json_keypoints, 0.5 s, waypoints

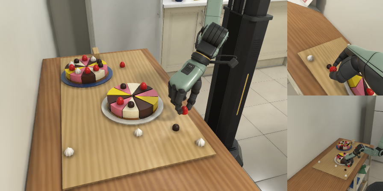R 418 457 85, 0 0 -100, 95 32 0, 10, tips 20 35 149, 21 75 150, 8 53 83, -14 50 74. Base. Camera 753 1066 579, -25 -80 -55, -96 29 1
{"arm": {"points": [418.5, 456.3, 205.3, 404.0, 451.9, 85.4, 432.4, 461.5, 85.3], "thumb": [19.8, 35.0, 149.0], "index": [20.8, 75.3, 150.0], "middle": [8.0, 52.9, 82.9], "ring": [-13.6, 49.6, 73.6]}, "base": [0.0, 0.0, 0.000]}

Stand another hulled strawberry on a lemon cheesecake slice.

{"arm": {"points": [488.5, 352.0, 222.5, 479.2, 354.4, 102.5, 498.7, 350.2, 102.5], "thumb": [19.5, 38.5, 149.1], "index": [21.1, 71.7, 149.3], "middle": [7.9, 52.8, 82.6], "ring": [-13.6, 49.7, 73.6]}, "base": [0.6, 0.0, 0.000]}
